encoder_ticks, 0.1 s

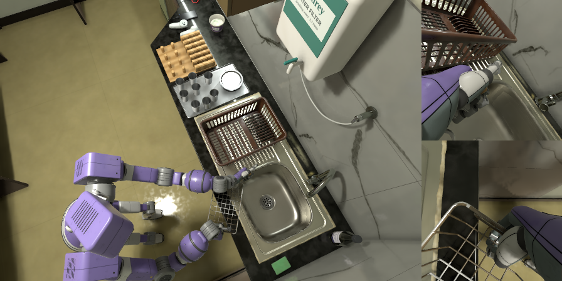R joints 64 14 -36 86 28 -103 140, 570 -70 864, 30 58 -76, -11 -76 -63, 0, tips 16 49 119, 21 63 125, 6 53 126, -13 59 121. L joints 68 0 -17 57 156 50 -48, 775 137 933, 84 -38 -39, -28 -91 30, 0, tips 68 -94 79, 22 -39 60, 5 -38 52, -12 -36 49. Torso joints 447. Base. Camera 537 -127 2293, 1 35 -94, 100 -9 -2
2779,2203,1642,3027,2371,874,3646,0,16,49,119,21,63,125,6,53,126,-13,59,121,2823,2045,1850,2702,3821,2615,1504,0,68,-94,79,22,-39,60,5,-38,52,-12,-36,49,447,0,0,2048

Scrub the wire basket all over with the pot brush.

2780,2201,1640,3025,2370,873,3647,0,16,58,116,20,47,119,5,42,120,-13,56,119,2823,2043,1852,2683,3811,2604,1519,0,64,-96,80,22,-43,57,5,-42,53,-12,-38,47,447,0,0,2048
